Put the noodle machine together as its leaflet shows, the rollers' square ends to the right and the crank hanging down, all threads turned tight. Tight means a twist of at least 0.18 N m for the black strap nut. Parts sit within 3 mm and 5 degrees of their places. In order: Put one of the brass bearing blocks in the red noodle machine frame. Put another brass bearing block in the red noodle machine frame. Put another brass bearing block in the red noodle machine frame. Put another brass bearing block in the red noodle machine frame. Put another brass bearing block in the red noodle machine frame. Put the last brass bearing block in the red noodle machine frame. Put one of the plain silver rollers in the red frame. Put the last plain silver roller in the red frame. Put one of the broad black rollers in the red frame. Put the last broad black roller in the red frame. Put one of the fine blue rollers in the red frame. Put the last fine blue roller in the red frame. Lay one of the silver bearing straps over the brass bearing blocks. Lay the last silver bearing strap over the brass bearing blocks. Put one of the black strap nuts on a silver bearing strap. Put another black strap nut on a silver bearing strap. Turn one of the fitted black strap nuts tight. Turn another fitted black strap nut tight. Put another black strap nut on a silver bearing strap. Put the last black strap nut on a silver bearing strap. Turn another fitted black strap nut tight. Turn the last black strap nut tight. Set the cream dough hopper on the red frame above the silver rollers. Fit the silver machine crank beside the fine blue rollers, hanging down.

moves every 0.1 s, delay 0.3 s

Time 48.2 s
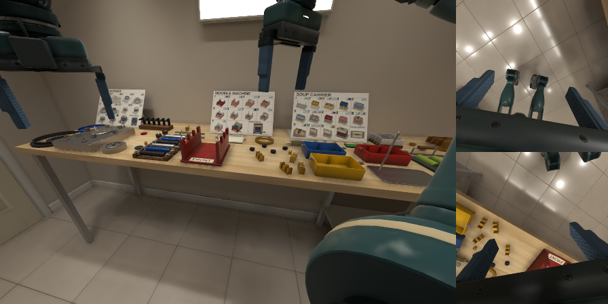C526 R530506338500600501417500444110e581487295 L426518319500600501583499557110e431492250 E466526

hold
R500498500 L500498500
R500494500e500494500 L500494500e500494500
R500488500e501487500 L500488500e499486499
R500482500e501481500 L500482500e499480499
R500478500e500479500 L500477500e501480501
R500474500e497477500 L500473500e503482504
R500476500e498478500 L500476500e502482503
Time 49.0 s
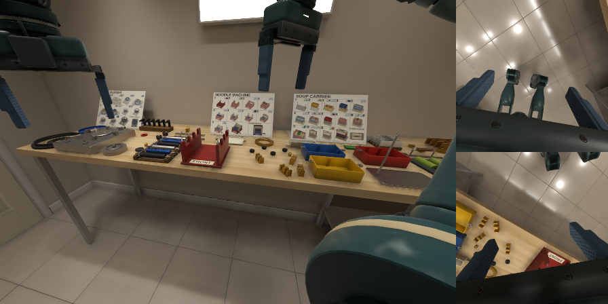C526 R530506338500600501417500444110e581487295 L426518319500600501582499557110e431492250 E466526

R500478500e499479500 L500479500e501480501
R500480500e500480500 L500481500e500480500
R500480500e500480500 L500480500e500480500
R500480500e500480500 L500480500e500481501
R500481500e500480500 L500481501e500480500
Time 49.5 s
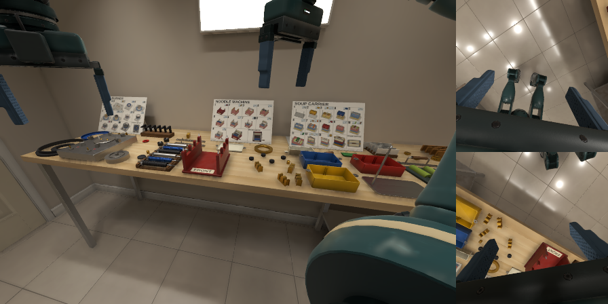C526 R530504338500600501417500445110e580487295 L426517319501600501583499556110e432494251 E466526

R500481500e501480500 L500481501e500479500
R500478500e500479500 L500478500e500479500
R500479500e500479500 L500479500e500479500
R500480500e500479500 L500480500e500478499
R500480500e500479500 L500480500e500479500
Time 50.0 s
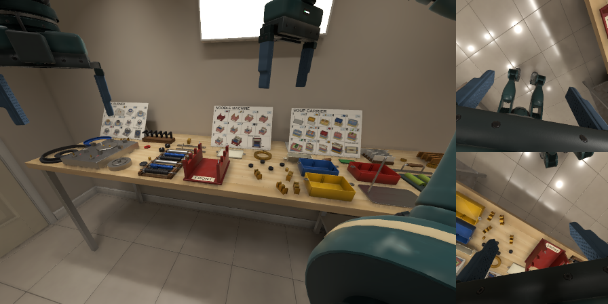C526 R530505338500600501417500444110e580487295 L426517319500600501583499556110e432494251 E466526

R500480500e500480500 L500480500e499479500
R500481500e501480500 L500481500e499479499
R500484500e502481500 L500484500e498477497
R500489500e503486501 L500489500e497481496
R500495500e502493501 Le498491498
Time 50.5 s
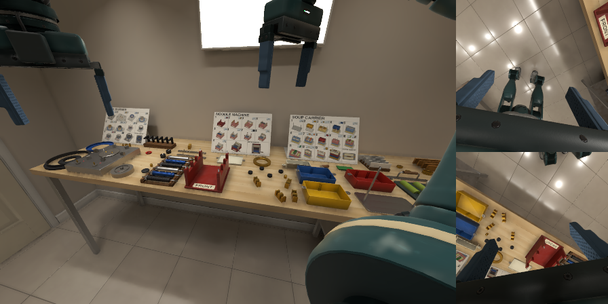C526 R530505338500600501417500444110e580486295 L426517319500600501583499556110e431493251 E466526

hold
L500499500
hold
hold
hold
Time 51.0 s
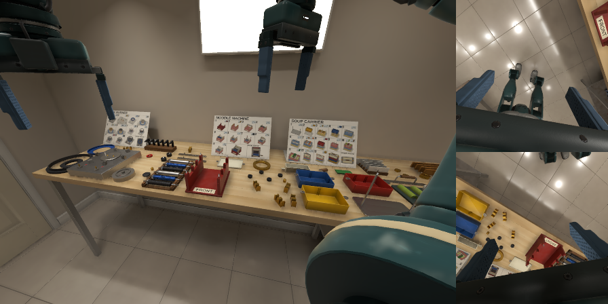C526 R530506338500600501417500445110e581487295 L426519319501600501582499557110e431492250 E466526

R501500500
R505501501500502500500 L500500500
R511502502500504501500
R517504503501505501500e512505494
R522506504501506501500e515506492
R527508504501508501500e518509492
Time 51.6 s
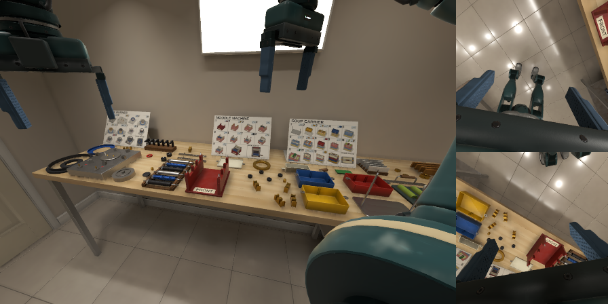C526 R532507338500600501416500446110e582487295 L426519319501600501583499556110e431492250 E466526

R531512505500510501500e521512492
R534516505499510502500e523515492
R536521504499510503500e526519491
R535525503499510503500e526523492
R533529503498510503500e525527494
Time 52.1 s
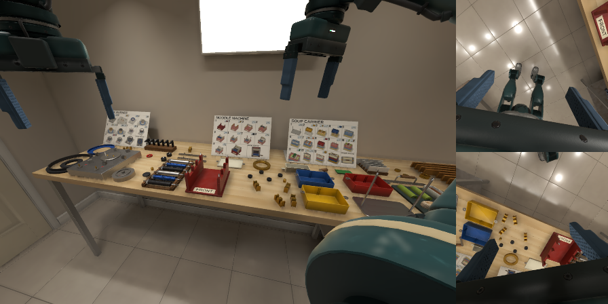C526 R546512340497600502409498459110e591492292 L426518319501600501583499556110e431493250 E466526

R530534502497509503500e524529496
R525539502496508503500e522532498
R518542502495506503500
R511544501495503502500
R503544501496501502500e513536507
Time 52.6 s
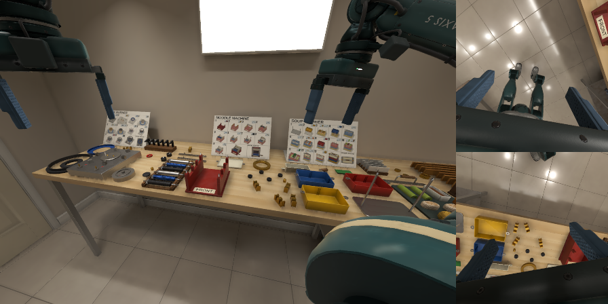C526 R564530342490599498403490478110e608509288 L426518319501600501582499557110e431492250 E466526

R495544500496499502500e509537512
R487543500496497501500e505536515
R480539500497496500500e500534519
R475534499498494500500e497531520
R472531498499492500500e494527521
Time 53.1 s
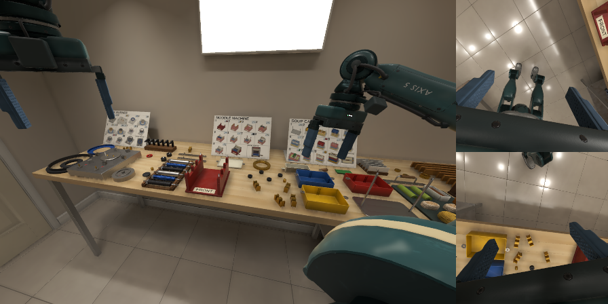C526 R565552342486599491403484480110e613526291 L426518319501600501583499556110e431493250 E466526

R470526497501491499500e492522521
R469522497502491498500e489516522
R470517496503491497500e488511521
R471513495504490497500
R474510495504491497500
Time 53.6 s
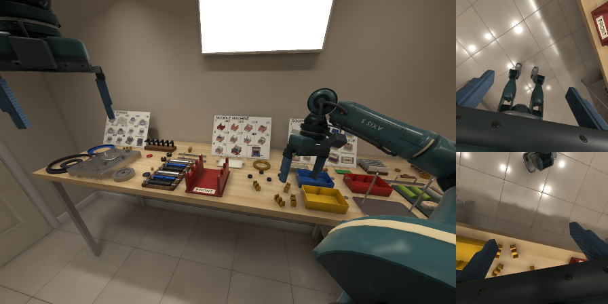C526 R549570341489599488407485466110e610543304 L426518319500600501582499557110e431492250 E466526

R477508496504492497500e487504517
R480506496504493497500e489499514 Le500499500
R483505496504493498500e490497511
R485502496505494498500e489498510
R488502497504495498500e491497507
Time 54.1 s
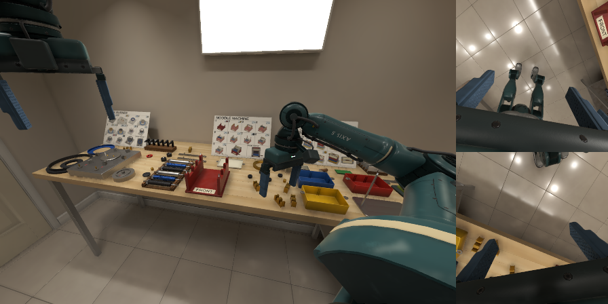C526 R536576339496600493413493452110e604546312 L426519319500600501582499557110e431493250 E466526

R493502498502497498500e495497505
R496500499501498499500
hold
hold
L495506493500500500460
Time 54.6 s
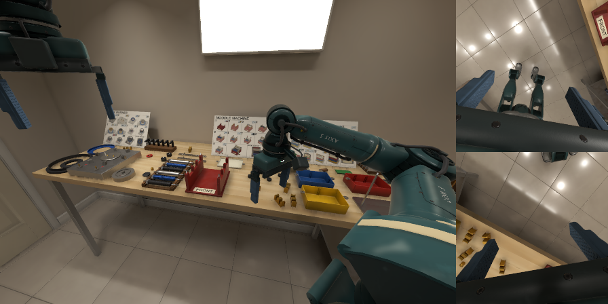C526 R530577338500600500417500444110e599544318 L426519319500600501583499556110e431492250 E466526

L490514485500500500460e475490476
L484521475500500500460e461491467
L481527468500500500460
L479530465500500500460e460497460
L479531464500500500460e461504463
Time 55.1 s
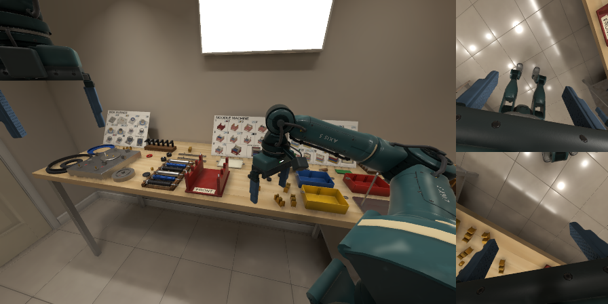C526 R530577337500600500417500444110e599544318 L423523315500600501583499557094e426490245 E466526

L479532464e464507464
L479532464e464513466
L478531464
L478532464e469520467
L478531465499500500500e471524468
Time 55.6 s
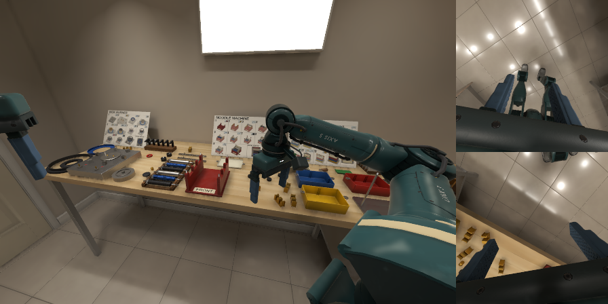C526 R530577338500600500417500444110e599544318 L411541294500600501582499557044e400491220 E466526

L478532464e475523467
L479531465e478526466
L479531464e478531466
L478531464e480536466
L478530466e484536466
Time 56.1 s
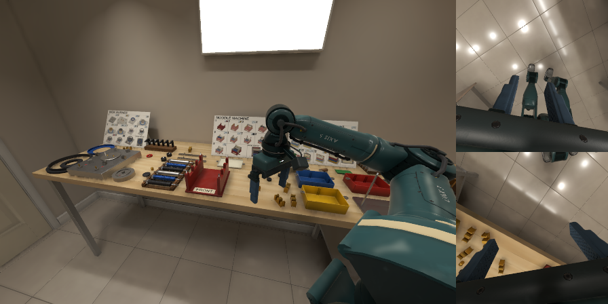C526 R530577338500600500417500444110e599544318 L399559275500600501582500557040e385503201 E466526

L482527470
L486522476
L490515483
L493510489499500500500
L497504495
